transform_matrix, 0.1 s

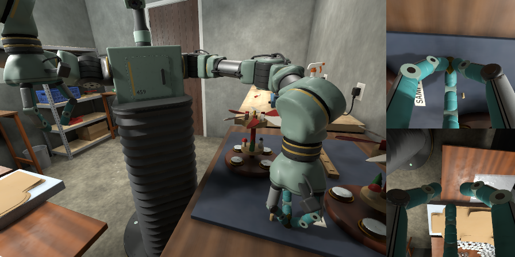R 350 -269 243, 0 0 -100, 41 -91 0, 31, tips 0 -23 146, 20 12 147, -20 12 146. L 631 190 38, 0 0 -100, -13 -99 0, 7, tips 0 11 146, 10 -6 146, -11 -6 146. Base. Camera 832 -74 352, -89 29 -35, 33 94 -6
right matrix: 0.912 0.411 0.002 0.350 0.411 -0.912 -0.001 -0.269 0.001 0.001 -1.000 0.243; gripper: 0.031; thumb: 0.000 -0.023 0.146; index: 0.020 0.012 0.147; middle: -0.020 0.012 0.146
left matrix: 0.991 -0.131 0.001 0.631 -0.131 -0.991 0.000 0.190 0.001 0.000 -1.000 0.038; gripper: 0.007; thumb: 0.000 0.011 0.146; index: 0.010 -0.006 0.146; middle: -0.011 -0.006 0.146
base: 0.000 0.000 0.000

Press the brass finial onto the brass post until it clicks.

right gripper: 0.030; index: 0.020 0.012 0.146; middle: -0.021 0.013 0.147
left matrix: 0.991 -0.131 0.002 0.631 -0.131 -0.991 0.000 0.190 0.002 0.000 -1.000 0.038; gripper: 0.000; thumb: 0.000 0.003 0.142; index: 0.001 -0.001 0.141; middle: -0.001 -0.002 0.141
